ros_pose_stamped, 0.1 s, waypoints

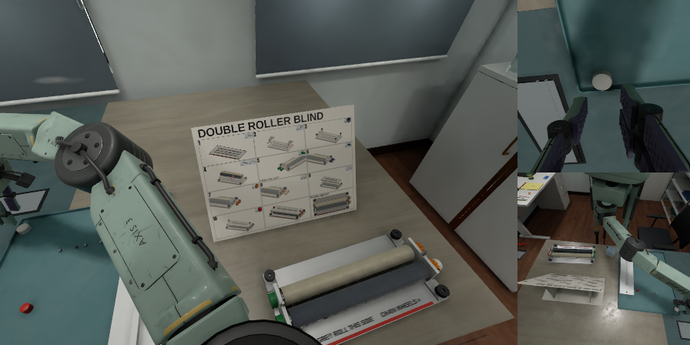R 590 643 838, -4 27 -96, -99 -17 0, 33. Base. Head 2 45. Camera 237 2 1346, 71 2 -70, 3 -100 0
pose: {position: {x: 0.5897, y: 0.6431, z: 0.8377}, orientation: {x: -0.757, y: 0.638, z: 0.107, w: 0.092}}
gripper: {position: 0.0327}
base: {forward: 0.0000, left: 0.0000, turn_left: 0.000}
head: {pan: 0.031, tilt: 0.780}

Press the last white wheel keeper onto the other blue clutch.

pose: {position: {x: 0.5912, y: 0.6494, z: 0.7983}, orientation: {x: -0.780, y: 0.610, z: 0.110, w: 0.086}}
base: {forward: -0.0001, left: -0.0005, turn_left: 0.000}
head: {pan: 0.033, tilt: 0.781}
